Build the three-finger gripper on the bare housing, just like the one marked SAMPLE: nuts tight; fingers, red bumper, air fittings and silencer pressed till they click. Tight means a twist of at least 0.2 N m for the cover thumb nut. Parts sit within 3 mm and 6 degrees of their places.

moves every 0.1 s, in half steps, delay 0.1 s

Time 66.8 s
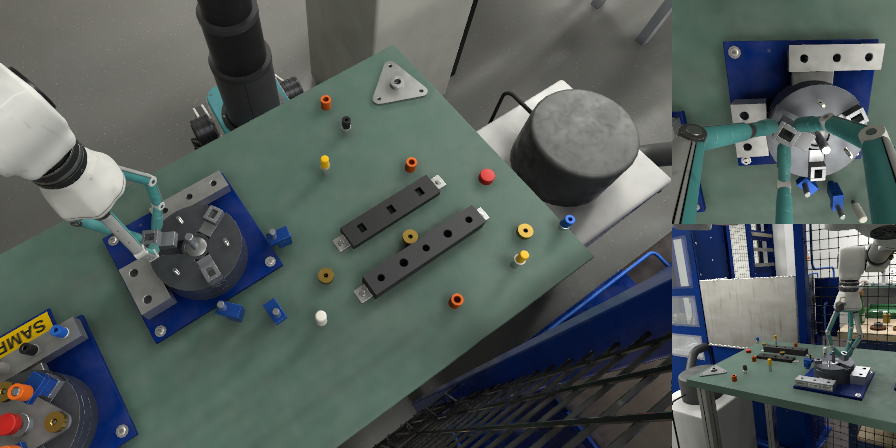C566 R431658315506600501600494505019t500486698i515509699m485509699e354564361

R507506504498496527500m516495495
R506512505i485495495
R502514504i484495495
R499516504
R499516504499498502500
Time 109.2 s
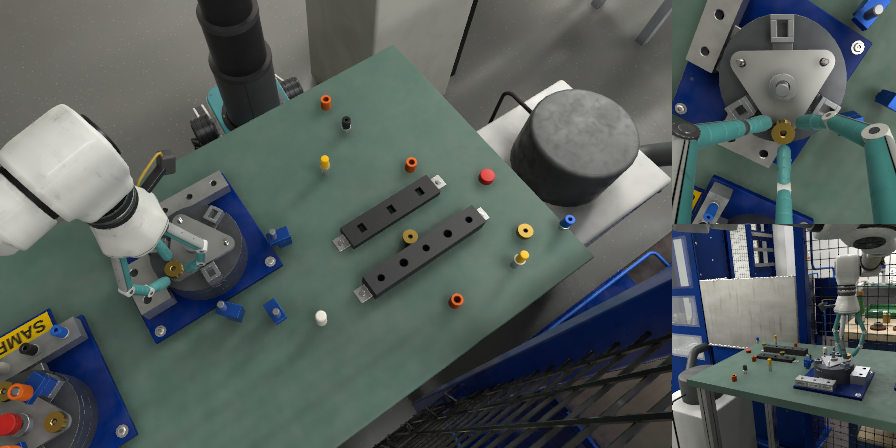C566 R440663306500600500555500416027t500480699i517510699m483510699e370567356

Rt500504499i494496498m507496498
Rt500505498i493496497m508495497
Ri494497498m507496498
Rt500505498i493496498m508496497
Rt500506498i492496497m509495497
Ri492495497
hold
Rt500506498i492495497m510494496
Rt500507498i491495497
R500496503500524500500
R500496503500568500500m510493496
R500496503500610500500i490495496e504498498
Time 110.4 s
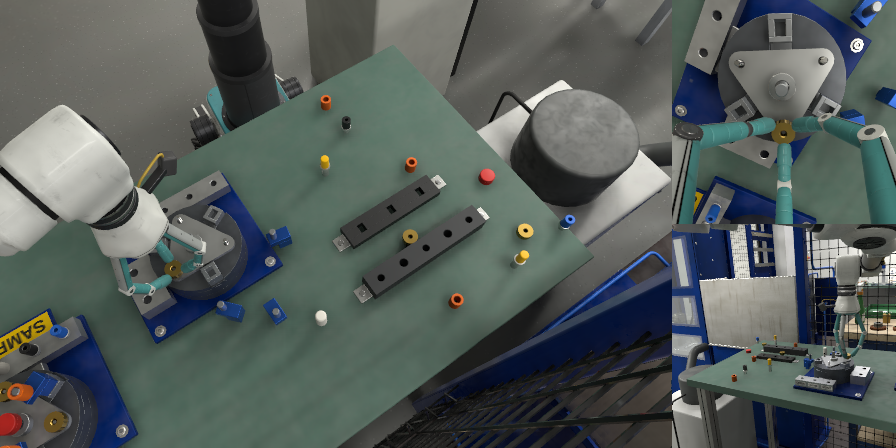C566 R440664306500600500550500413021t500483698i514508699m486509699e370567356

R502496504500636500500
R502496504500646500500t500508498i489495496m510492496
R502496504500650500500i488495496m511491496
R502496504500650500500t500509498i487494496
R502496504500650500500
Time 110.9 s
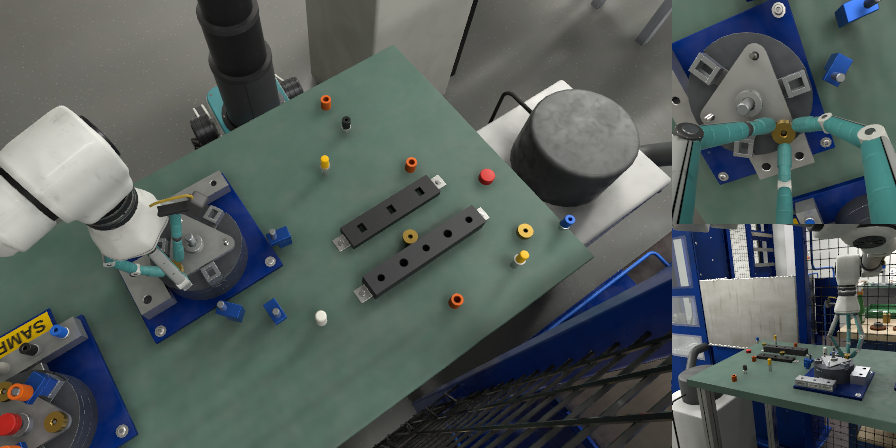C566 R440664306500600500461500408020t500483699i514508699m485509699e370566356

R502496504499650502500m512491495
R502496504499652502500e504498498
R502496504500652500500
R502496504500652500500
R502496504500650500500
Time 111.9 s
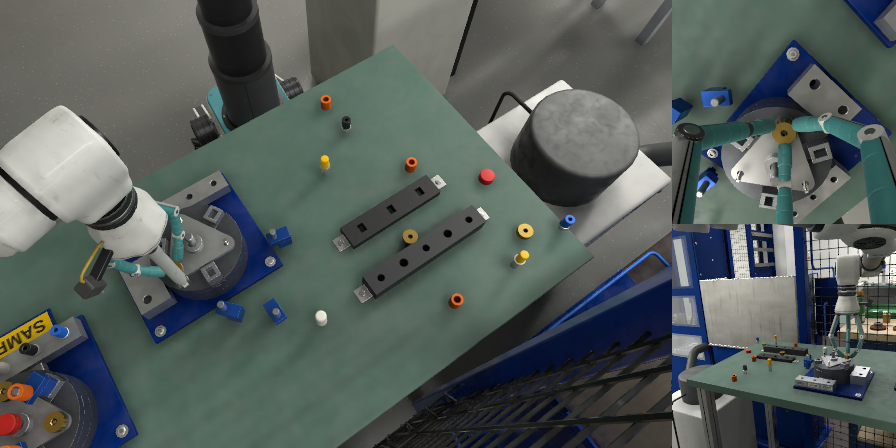C566 R440664306500600500437500578020t500483699i514508699m486509699e370567356

R503496503499652502500
R503496503500652500500
R503496503500652500500
R503496503500650500500
R503496503500650500500
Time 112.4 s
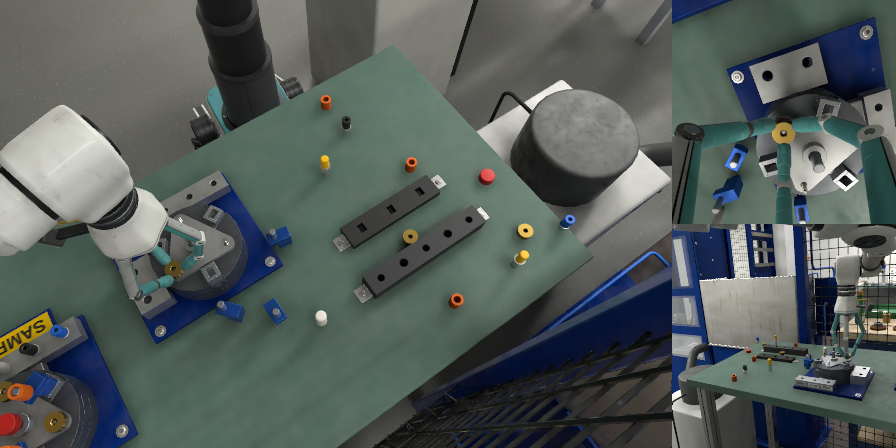C566 R440664306500600500535500594020t500483699i514508699m485509699e370566356

R503496503500650500500
R503496503500650500500e504500498
R502496501500652500500
R502496501500652500500
R502496501500652500500t500509497i487495496m511491496
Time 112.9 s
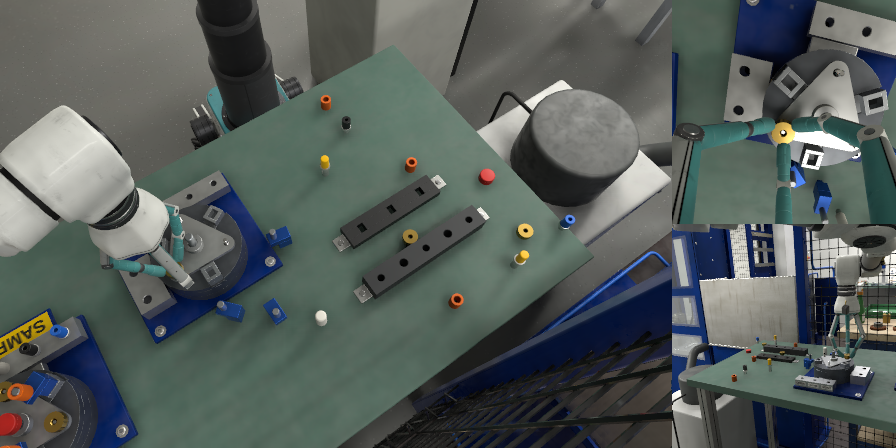C566 R440664306500600500598500518020t500483699i514508699m485508699e370566356

R500496503500626500500t500505498i494498498m506496498
R500494503500582500500t500501500i501500500m501500500
Rt500499500m499500500
Rt500498500i501501500m498500500
Rt500498500i501502500m498500500
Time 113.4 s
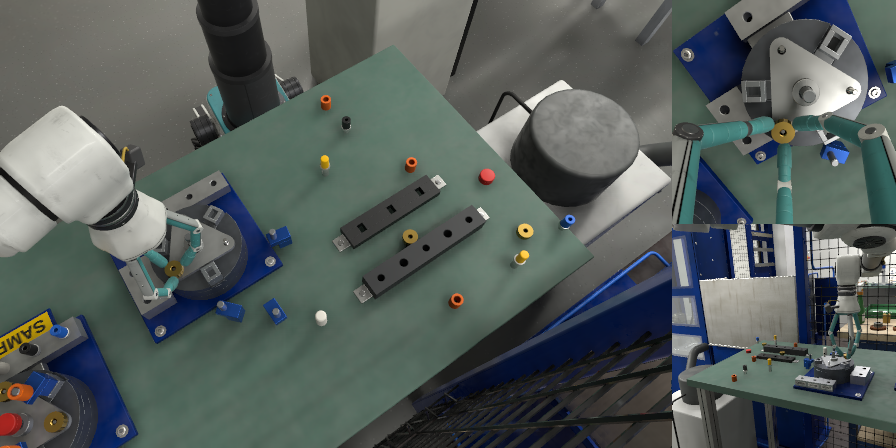C566 R440663306500600500589500454024t500481699i516508699m484509699e370567356

Rt500498500i502502500m498501500
hold
Rt500498500i502501500m498501500
Ri502501500m499501500
Rm499501500
R500492503499492502500
R500488503499476502500
R502484504500446500500
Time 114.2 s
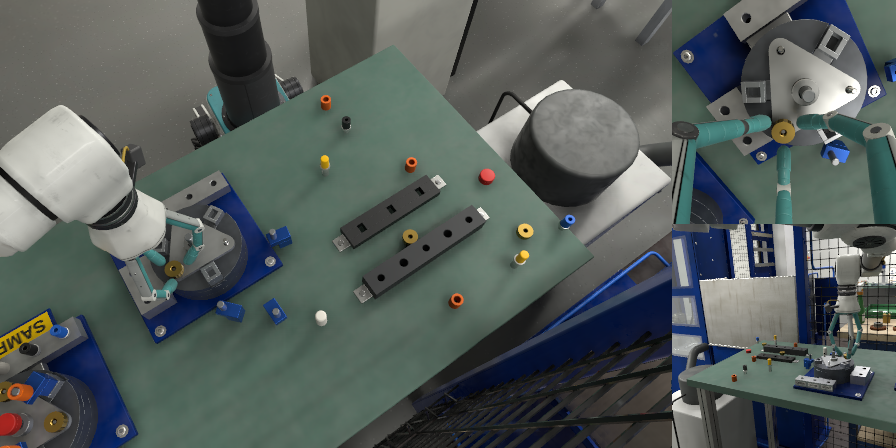C566 R440663306500600500589500454031t500478699i519511699m481511699e370566356

R502488504500410500500
R500492503500382500500
R500496503500366500500e504500498
R500496503500360500500
R502496501500358500500
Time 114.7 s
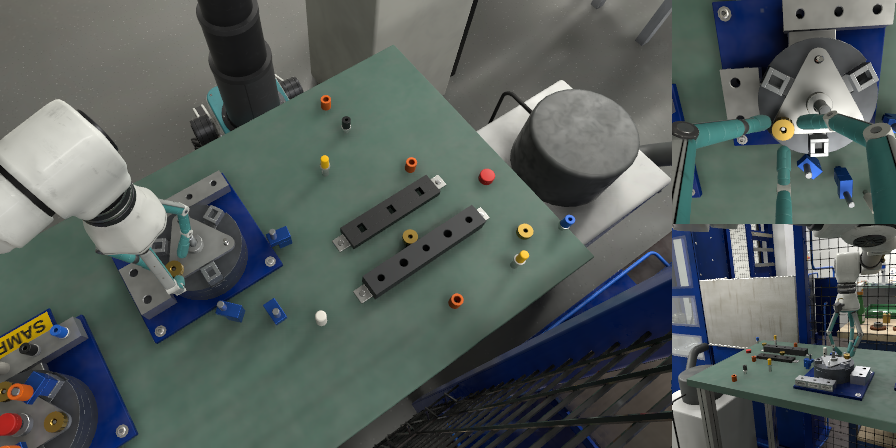C566 R440662306500600500599500511031t500478699i519511699m481511699e370566356

R503496503500358500500
R502498504500358500500
R502498504500358500500
R500498503500358500500e500498500
R500496503500358500500
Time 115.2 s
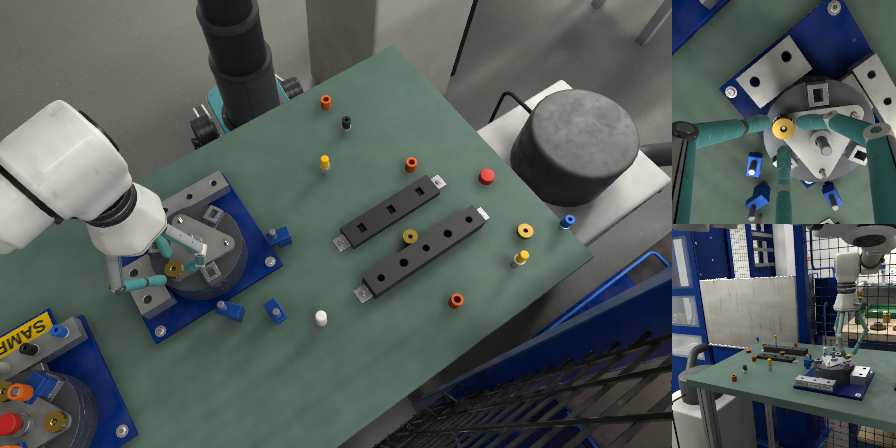C566 R440662306500600500547500588031t500478699i519511699m481511699e370566356

R500496503498356499500
R502496504500356500500
R500498503500356500500
R500498503500358500500
R500498503500358500500
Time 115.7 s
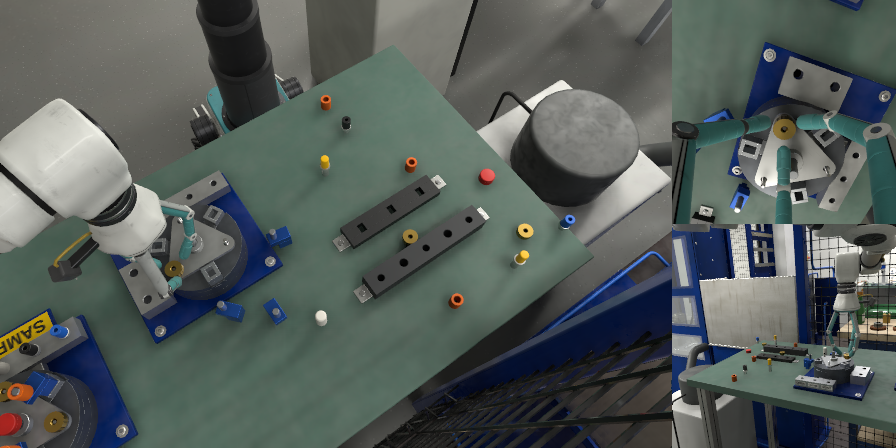C566 R440662306500600500453500588031t500478699i519511699m481511699e370566356

R500496503500358500500
R500496503500358500500e499500502
R500496503500358500500
R500498503501358498500
R502498504501356498500
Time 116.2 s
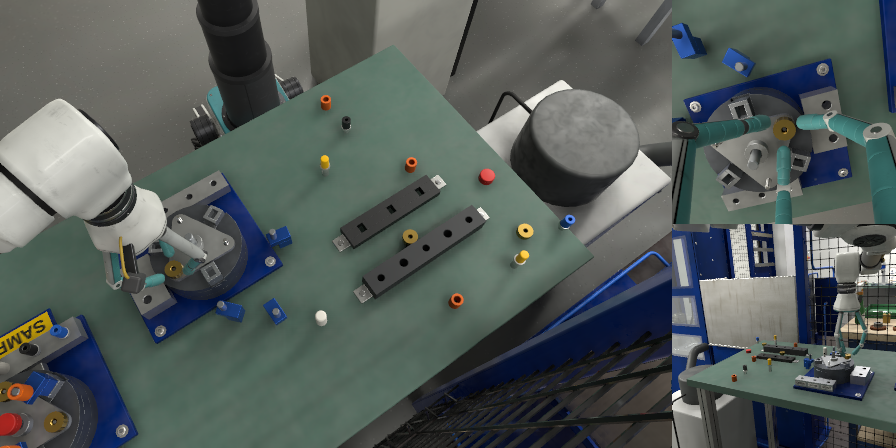C566 R440662306500600500401500510031t500478699i519511699m481511699e370566356

R502498504500356500500
R500496503500356500500
R500496503500358500500e500496500
R500496503500358500500
R500498503500358500500
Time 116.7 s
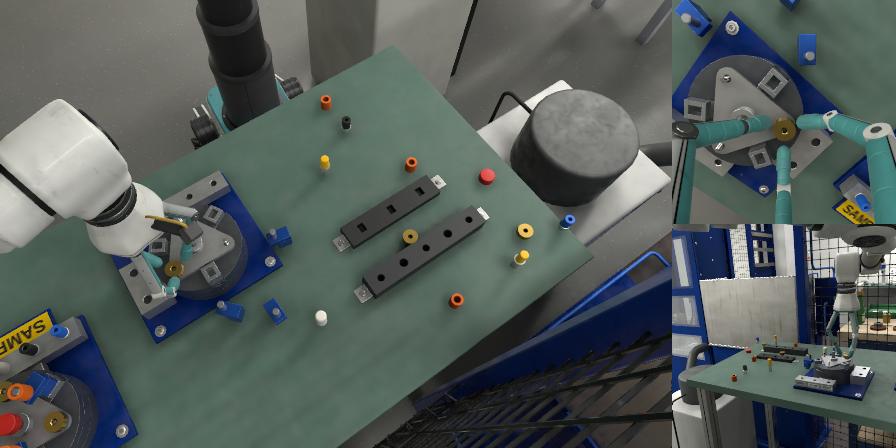C566 R440662306500600500436500423031t500478699i519511699m481511699e370566356

R502496504500356500500
R502498504500356500500
R502500504500372500500
R500508503500398500500
R500510503500432500500
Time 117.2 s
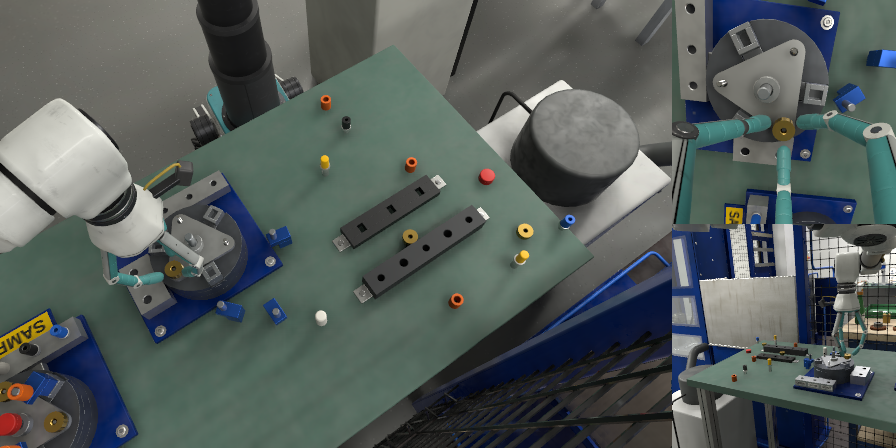C566 R440662306500600500527500404031t500478699i519511699m481511699e370566356

R502506501500462500500
hold
hold
Rt500504500i496498500m504498500
R499500504
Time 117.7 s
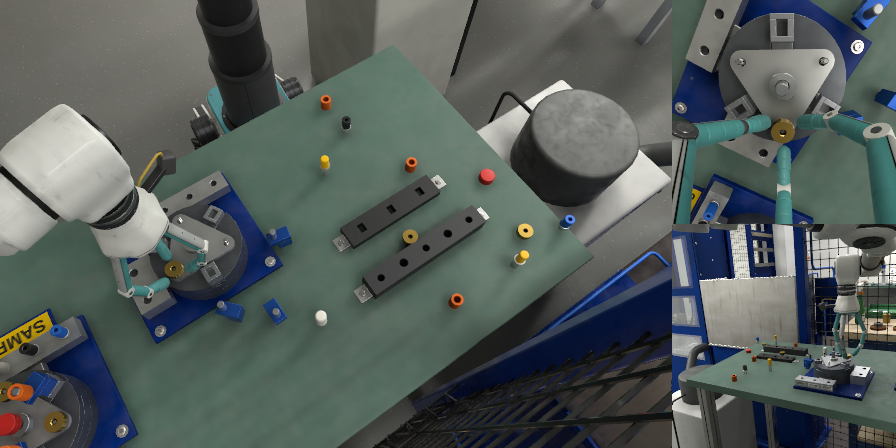C566 R440663305500600500555500416031t500478699i519511699m481511699e370567356

Rt500504500m504498500
Ri498499499m503498499
Rt500505498i493496497m508495497
Rt500504499i495497499m506497498
Ri495497499m506497498
Rt500504499i494496499m507496498
Rt500506498i492496497m508495497
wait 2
R502496504500546500500
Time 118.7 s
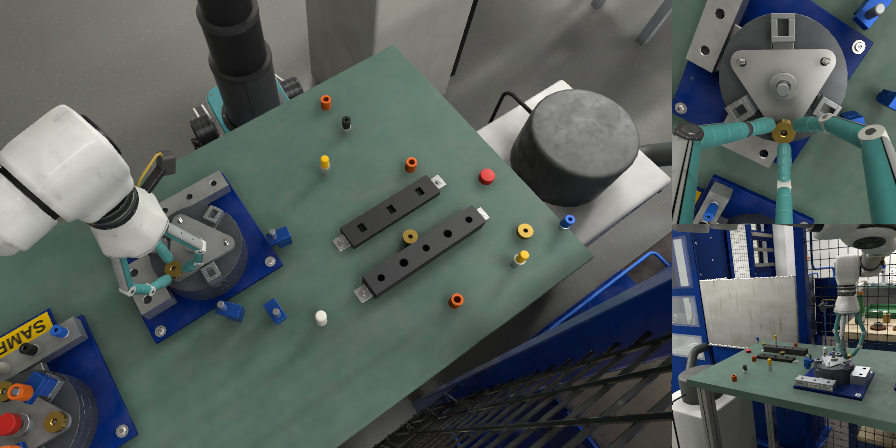C566 R440664306500600500555500416021t500483699i514509699m485509699e370567356

R503496503500592500500
R503496503500630500500e503500500
R502496504500644500500
R502496504500648500500
R502496504500650500500t500506498i491495497m509493497
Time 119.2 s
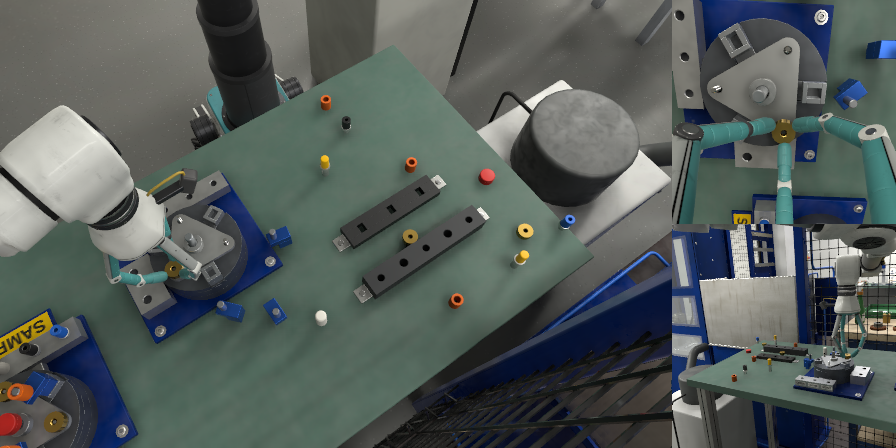C566 R440664306500600500501500400021t500483699i514509699m485509699e370567356

R502496504500650500500t500507498i490494496m511492496
R502496504499652502500t500508498i488493496m512491496e504498498
R502496504499652502500
R502496504499650502500
R502496504500650500500
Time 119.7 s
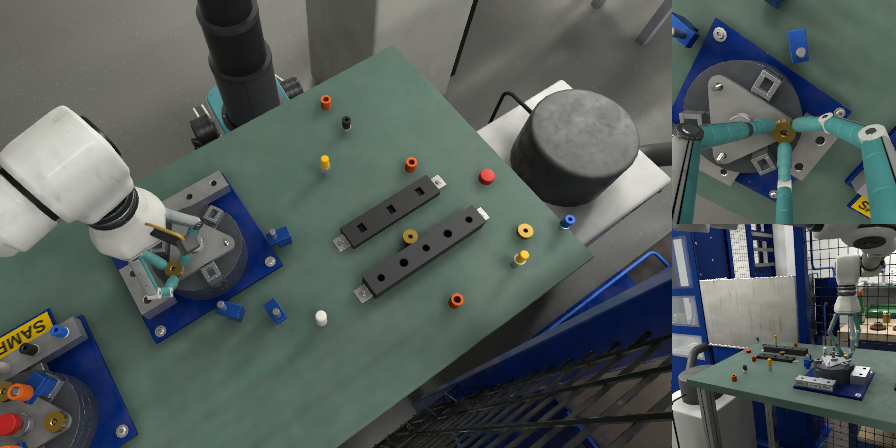C566 R440664306500600500415500448020t500483699i515508699m486509699e370566356

R503496503500650500500
R503496503500652500500
R503496503499652502500
R502496504499650502500e500498500
R502496504499650502500
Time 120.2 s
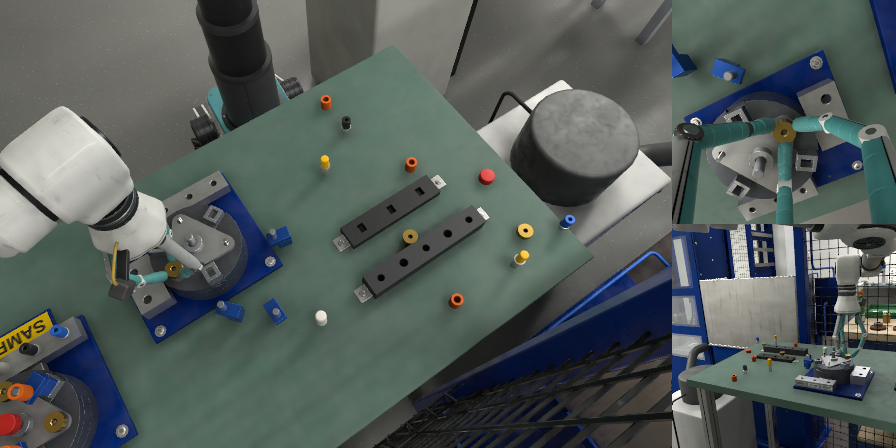C566 R440664306500600501411500546020t500483699i515508699m486509699e370567356

R502496504500650500500
R502496501500650500500t500508497i486494495m509491495
R502496501500652500500
R502496501499652502500
R502496504499652502500
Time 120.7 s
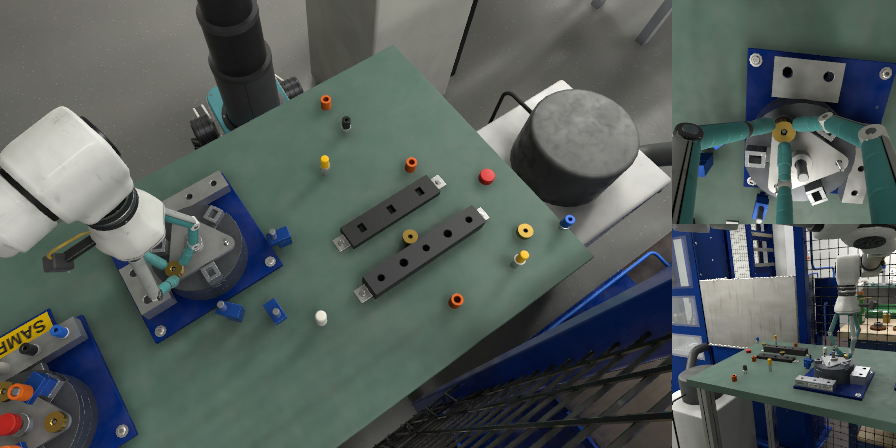C566 R440664306500600501494499600020t500483698i515508699m486509699e370567356

R502496504499650502500e504498498
R502496504500650500500
R500496503500650500500
R502496501500650500500i488495496
R500496503499650502500
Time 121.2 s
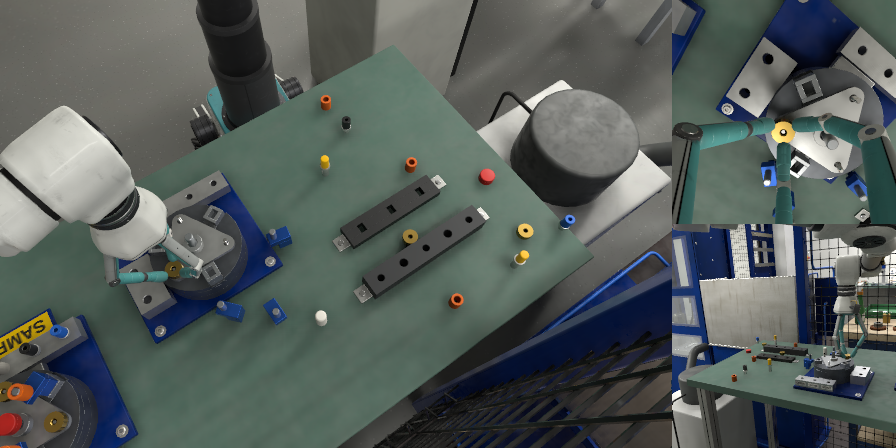C566 R440664306500600500583500556020t500483698i514508698m486508698e370566356

R500496503499650502500
R502494504499644502500t500507498i491496497m508494497
R500494503500606500500t500502499i497499499m503498499
Rt500499500i501500500m499500500
Rt500499500i501501500m499500500
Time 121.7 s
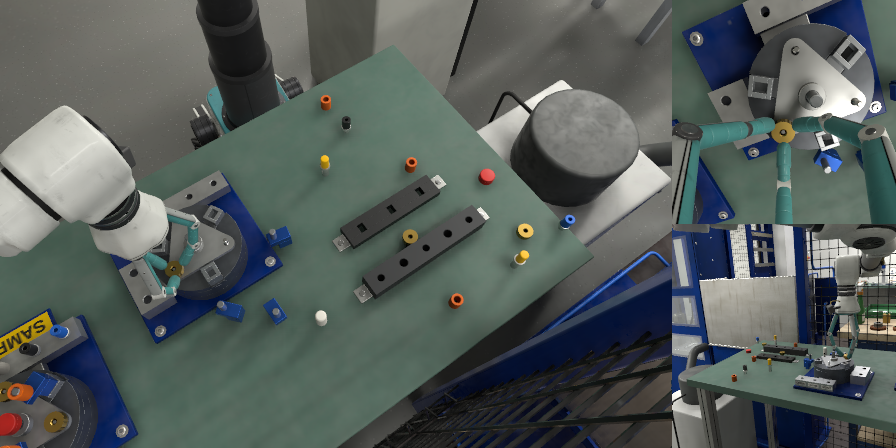C566 R440664306500600500593500463021t500482698i514508699m485508699e370567356

R502494504500508500500t500498500i502501500m498501500
hold
hold
Ri502501500m498501500
R500496503500496500500t500499501i502502501e500496500
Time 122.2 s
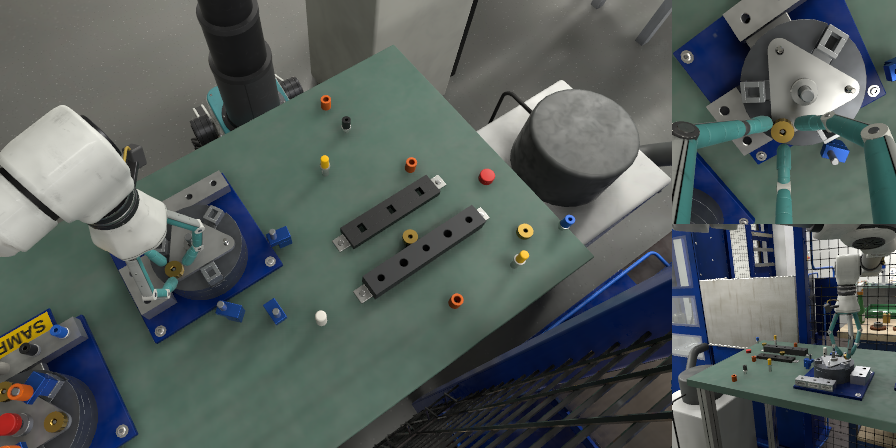C566 R440663306500600500588500453027t500479699i517509699m483510699e370567356

R500490503500484500500t500498501m498501501e501492498
R500486503500464500500
R500486503500428500500i501500500
R500490503498396499500
R500494503498372499500
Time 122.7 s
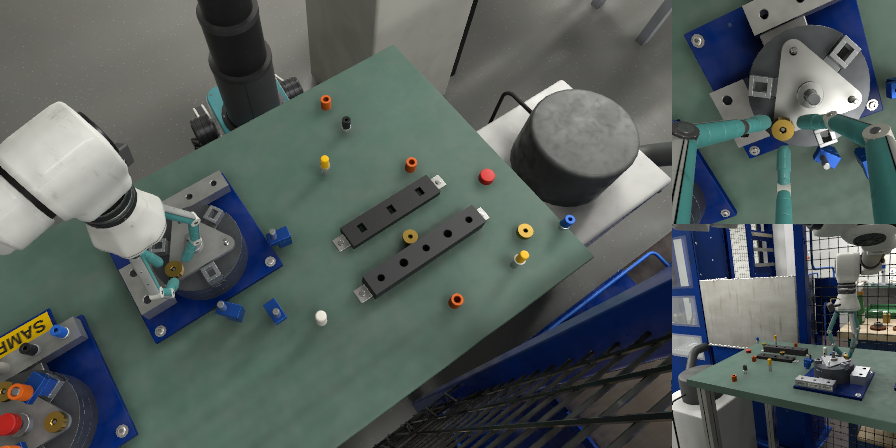C566 R440662306500600501597500475032t500478699i519511700m481511700e370565356

R500496503500362500500
R502496504500358500500m500501500
R502498504500358500500
R502498504500358500500
R500498503500358500500e504498498
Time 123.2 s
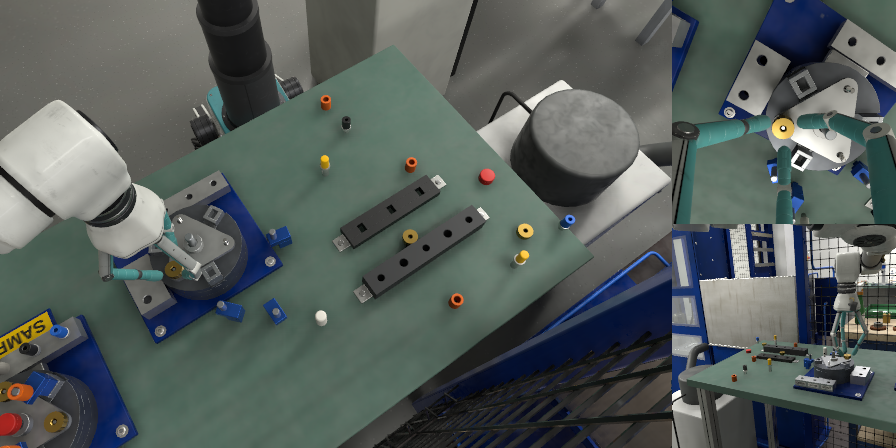C566 R440662306500600500577500564032t500478699i520511700m481512700e370566356

R500496503500358500500
R500496503498356499500
R500496503498356499500
R500498503498356499500
R500498503500358500500
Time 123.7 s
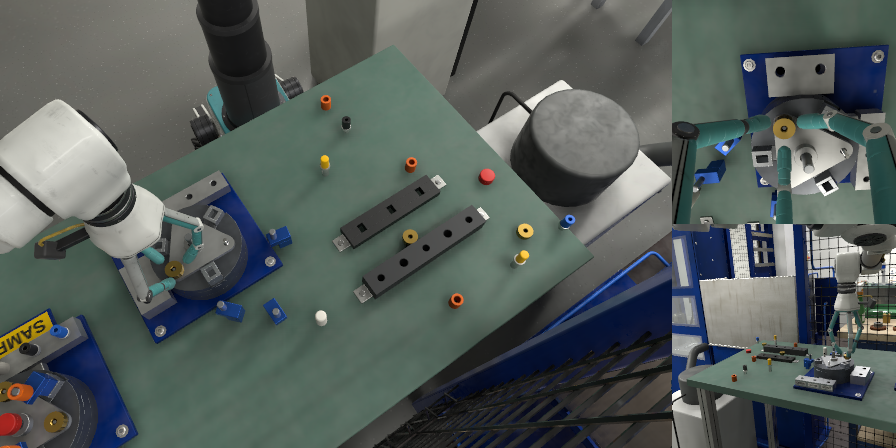C566 R440662306500600500490500599032t500478699i520511700m481512700e370565356

R502498504500358500500
R502496504500358500500
R500496503500358500500
R500496503500358500500e504498498
R500498503500356500500
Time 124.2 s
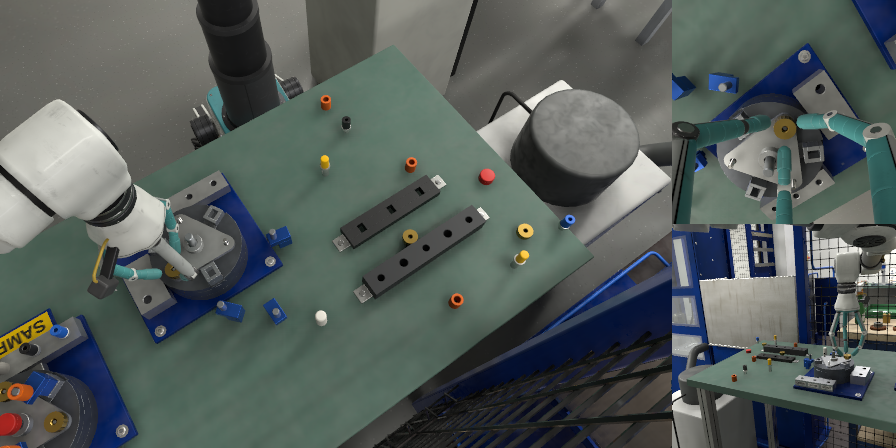C566 R440662306500600500412500548032t500478699i520511700m481512700e370566356

R502498501498356499500
R500496503498356499500
R500496503500358500500
R500496503500358500500
R502498504500358500500
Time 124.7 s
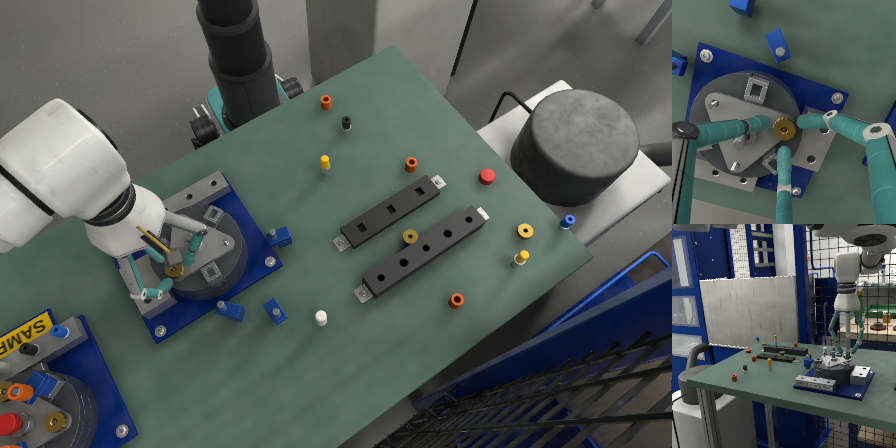C566 R440662306500600500412500453032t500478699i520511700m481512700e370566356

R502498504500358500500
R500498503500358500500e504498498
R500496503500356500500
R500496503500356500500
R502498504500362500500
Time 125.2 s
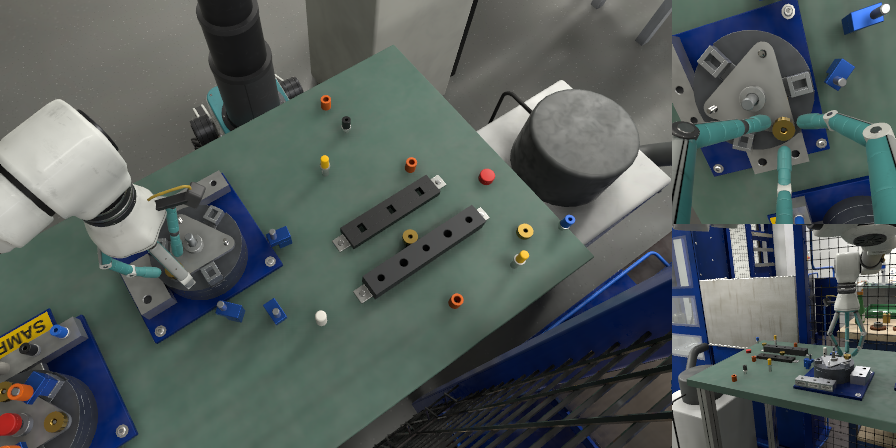C566 R440662306500600500489500401032t500478699i520511700m481512700e370566356

R500504503500384500500
R500508503500414500500
R500508503500448500500
hold
hold
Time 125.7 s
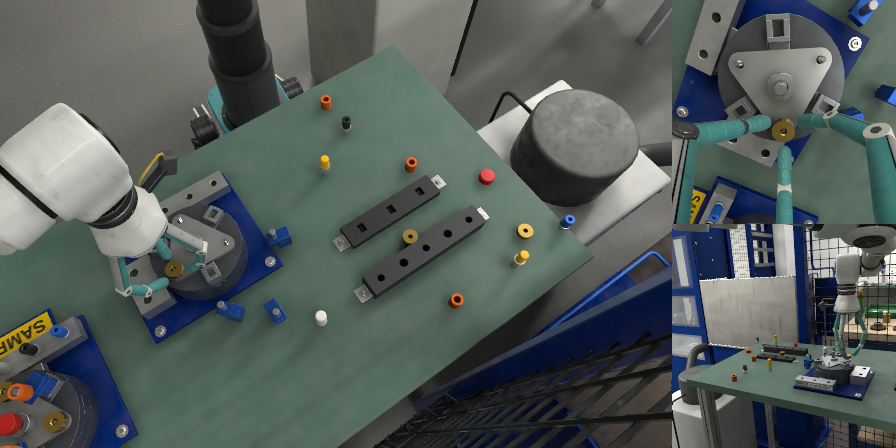C566 R440663306500600500553500415032t500478699i520511700m481512700e370566356

Rt500503500i497499500m503498500
R502498504t500505500i495498500m505497500
R502500504t500505500
Rt500503499i497498499m503498499
Rt500506498i493495497m508495497
hold
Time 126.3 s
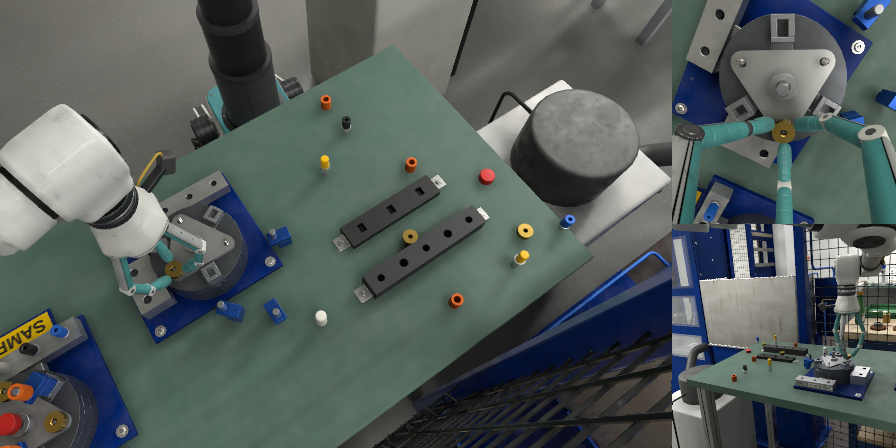C566 R440663306500600500555500416022t500483699i515509699m485509700e370567356

Ri493496498m509494497
Rt500506498i493496498m510494497
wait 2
R500496503500544500500
R500496503500588500500
R500498503500626500500
R502498504500640500500i492497498m508493497
R502498504500644500500e500498500
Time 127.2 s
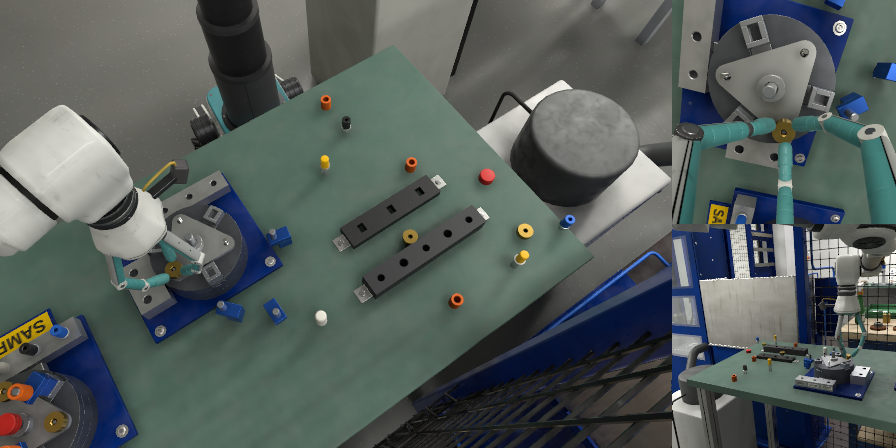C566 R440663306500600500522500402021t500483699i515508699m486510699e370567356

R502496504500644500500
R503496503500646500500i490496497m509492497
R502498504500646500500i491497497m508492497
R502498504500646500500
R502498504499646502500i491496497m509491496
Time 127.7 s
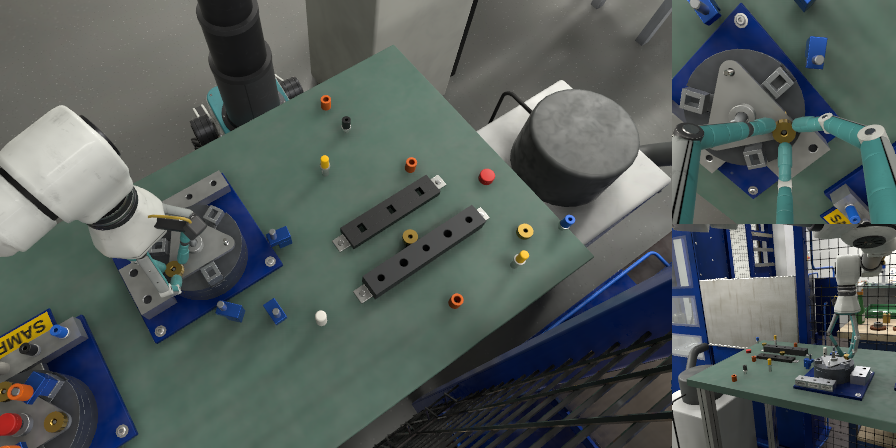C566 R440664306500600500430500428021t500483698i514509699m485510700e370566356

R502496504499646502500t500507498i489495496m511491495
R502496504500646500500t500508498i488494496m512490495
R502496504500646500500i487494496e500498500
R502498504500646500500m512490495
R502498504500646500500
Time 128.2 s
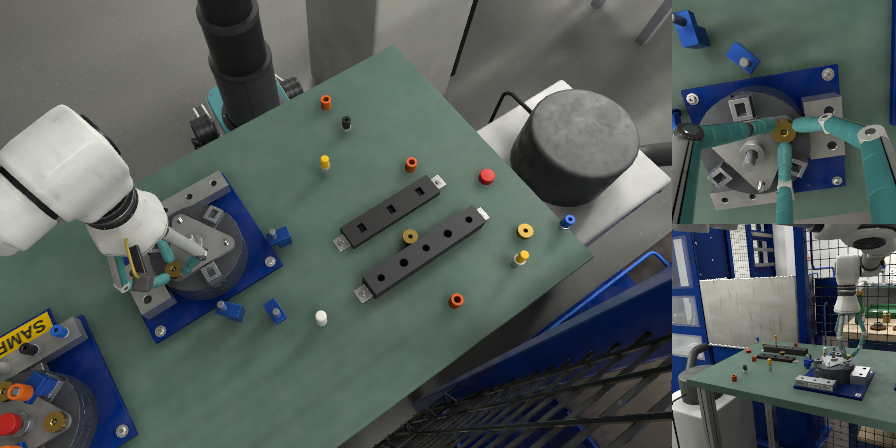C566 R440664306500600500402500520020t500484698i514508699m486509699e370567356

R503498503500646500500
R503496503500646500500
R503496503500638500500t500507498i489496496m509492496
R503496503500602500500t500502499i496499499m503497499
Rt500499500i500501500m499500500
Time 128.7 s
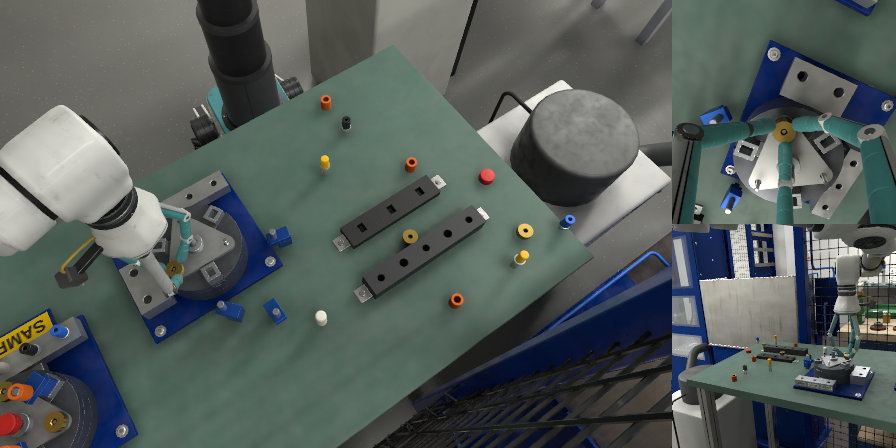C566 R440663306500600500463500593020t500484699i515508699m486510699e370567356

Rt500498500i500502500m498500500
Rt500498500i500502500m497501500
Rt500497500i500502500m497501500
Ri501501499
hold
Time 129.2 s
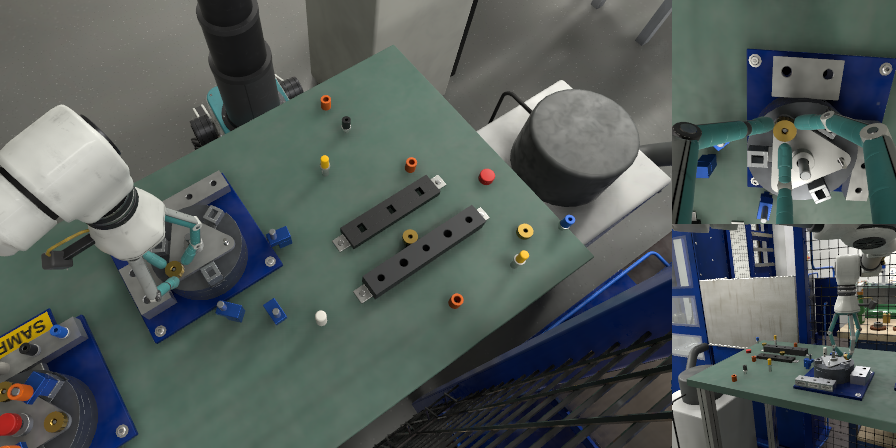C566 R440663306500600500487500599026t500481699i518509699m484511699e370567356

hold
R500496503t500499500i501501500m498501500
R500494503t500499501i501501501
R500490503t500499501i501501501m498500500
R500484503t500499501
R500486503499492502500t500499500
R500490503500484500500
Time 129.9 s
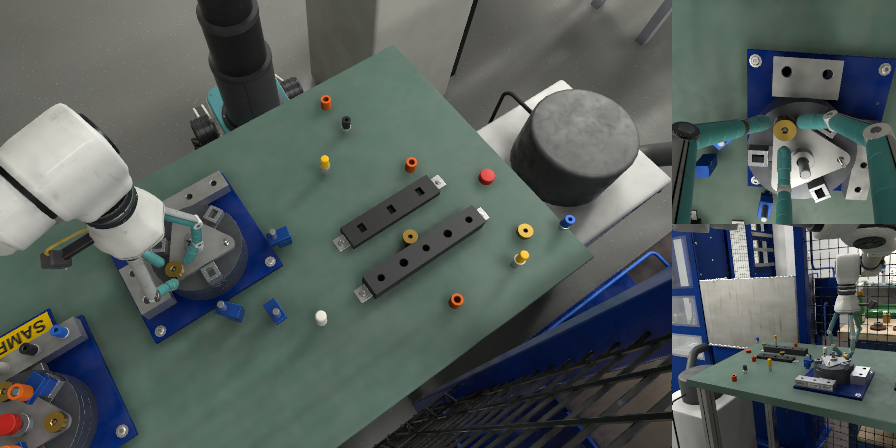C566 R440663306500600500487500599032t500478700i519511699m481511699e370567356

R500500503500484500500
R502508504
hold
R502506504
hold
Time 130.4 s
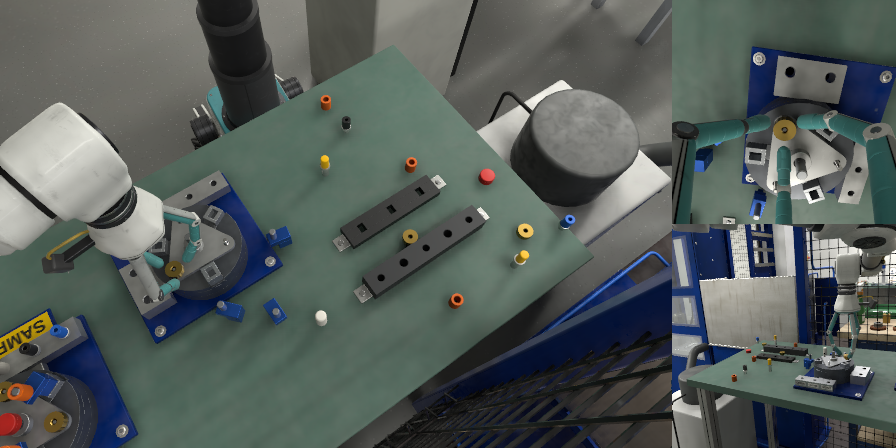C566 R440663306500600500480500598032t500477699i520511699m480511699e370567356

hold
hold
hold
R499502504
R497508503t500503500i498499500m502499500
R497508503t500505500i496498500m504498500
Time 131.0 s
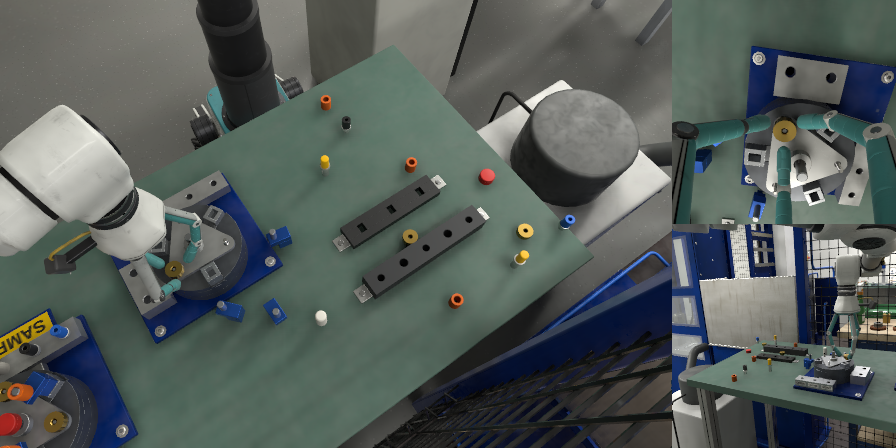C566 R440664306500600500480500598032t500477699i519511699m480511699e370567356

R499506502t500505500i496498500
Rt500505500i496498500m504498500
Rt500501500i499500500m500500501
Rt500512496i485491494m515491495
Rt500524490i470482486m530483486
Rt500530487i463478480m537478480
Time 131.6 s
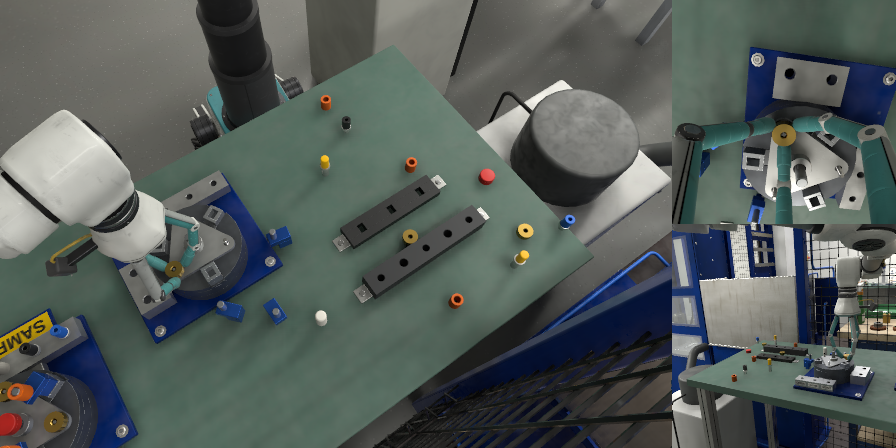C566 R440665306500600500480500598020t500484699i514509699m485509699e370568356

Rt500528488i464479481m536479481
Rt500529488i463477480m536479480
Rt500529487i463476479m538478479
R499496504499504502500t500530487i462476479
R499496504499508502500
R499496504500510500500
R499496504500512500500i461476478m539477478
R499496504500514500500
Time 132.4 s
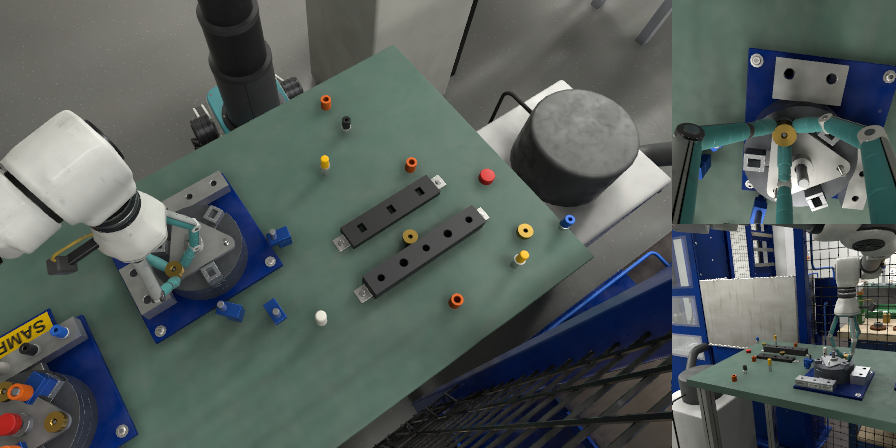C566 R440665305500600500483500598018t500485698i514508699m487509699e370568356

R499496504500514500500
R499496504500514500500
R499496504500514500500
R499496504500514500500t500531487m537476479
R499496504500514500500
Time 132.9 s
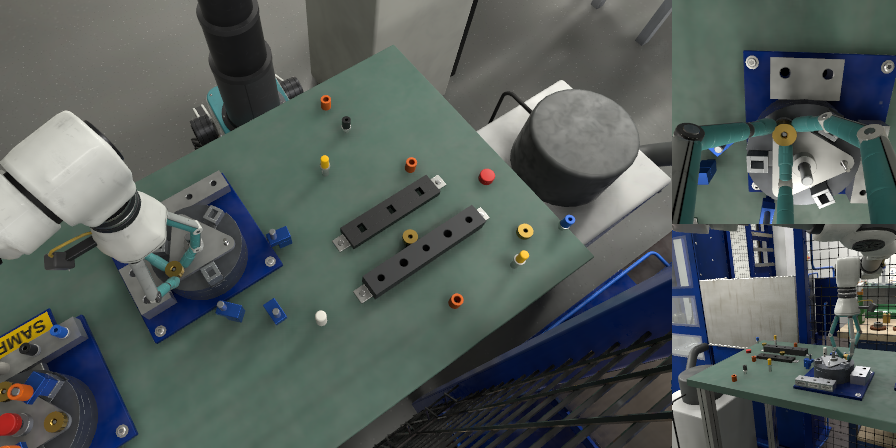C566 R440665306500600500491500600018t500485698i515507699m488509698e370568356

R499496504500514500500e505494497
R500496503500514500500i460479478m536474478
R500494503499514502500
R499496504500514500500
R499496504500514500500i458481478m535472478
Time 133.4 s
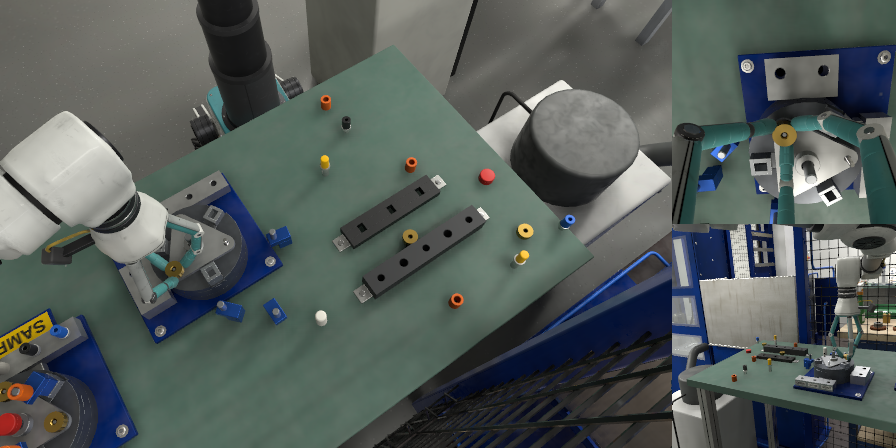C566 R440665305500600500501500600018t500485698i515506698m488510698e370567356

R499496504500514500500
R499496504500514500500
R499496504500514500500i458482478m534470478
R499496504500514500500
R500496503500514500500
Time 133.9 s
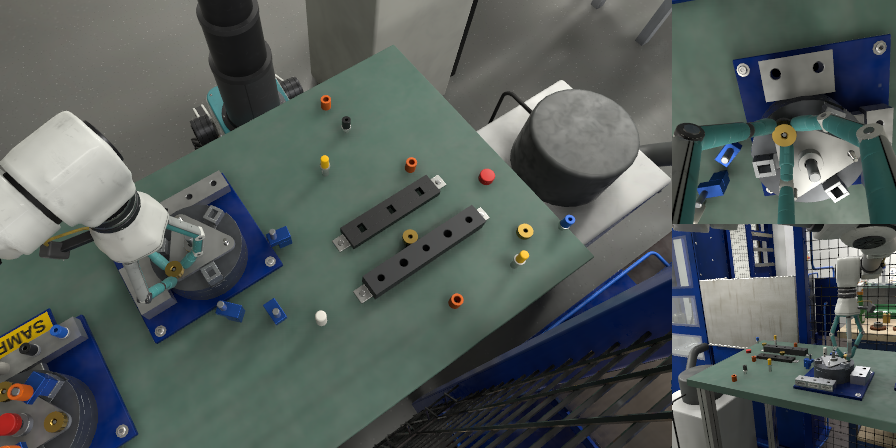C566 R440665305500600500510500600018t500485698i515506698m488510698e370567356

R500494503500514500500
R500494503499514502500i458483478m534470478
R500496503499514502500
R500496503500514500500
R500496503500514500500t500530487m534469478
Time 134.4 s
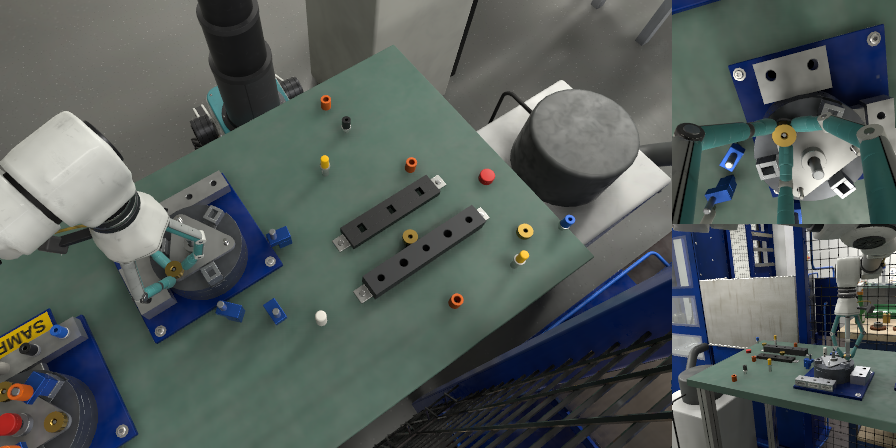C566 R440665305500600500519500598018t500485698i514507698m487510698e370567356

R500496503500514500500
R500494503500514500500
R500494503500514500500i457484478m534468477
R500496503500514500500
R500496503500514500500
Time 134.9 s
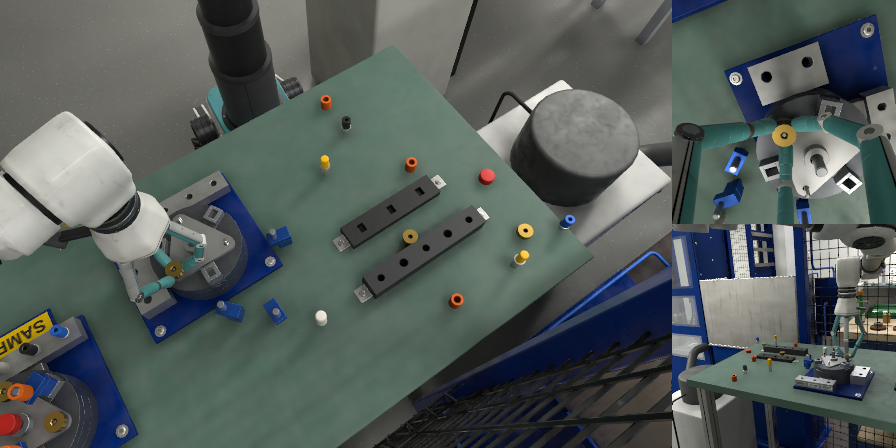C566 R440665305500600501528500596018t500485698i514507698m487510698e370567356

R502496504499514502500
R502494504499514502500
R502494504498514499500i457484478m534467477
R500494503498514499500
R500496503498514499500
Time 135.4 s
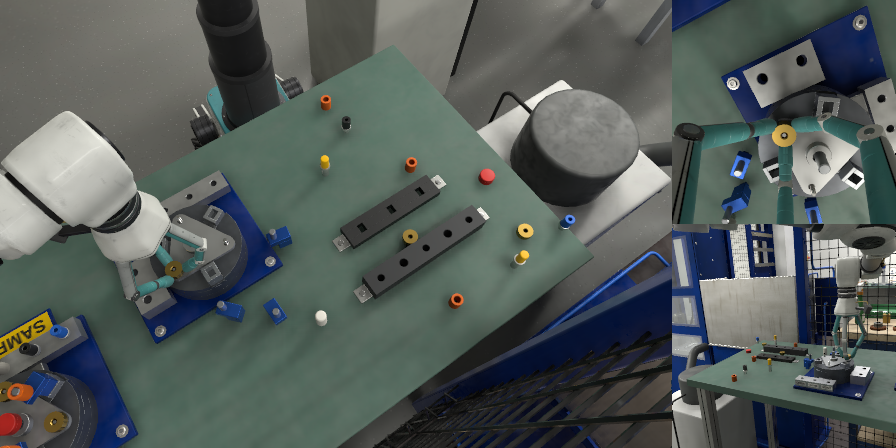C566 R440665306500600500536500593018t500485698i514507698m487509698e370567356

R500496503500514500500
R500496503500514500500
R500494503500514500500t501530488i457485478m533466477
R500494503500514500500
R502496504500514500500
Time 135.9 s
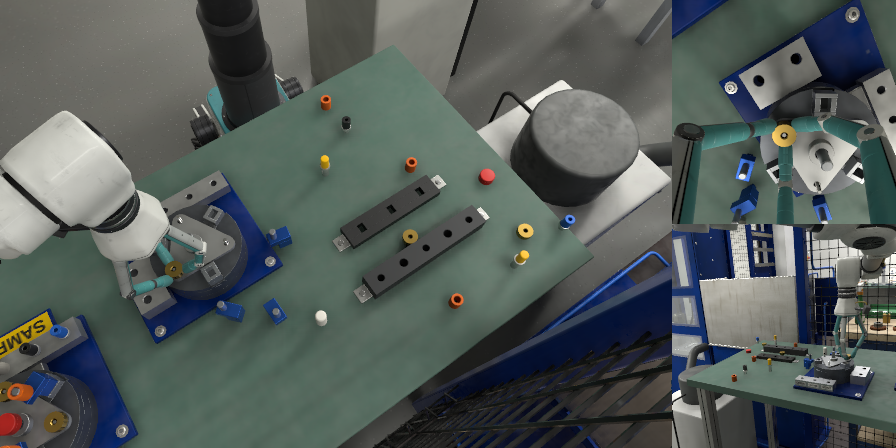C566 R440665306500600500544500590018t500485698i514507698m487509698e370567356

hold
hold
hold
hold
Rt501530488i456486478m532465477
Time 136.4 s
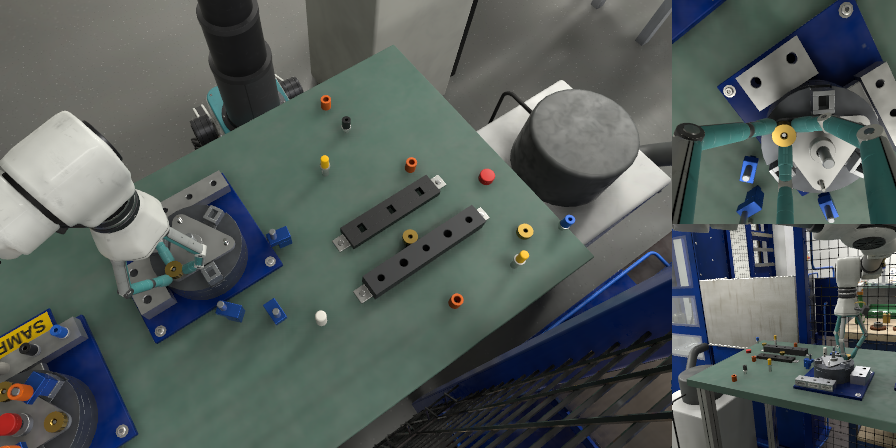C566 R440665306500600500549500587018t500485698i514507698m487509698e370567356

hold
R502494504
hold
hold
R503494503499518502500
R503494503499534502500
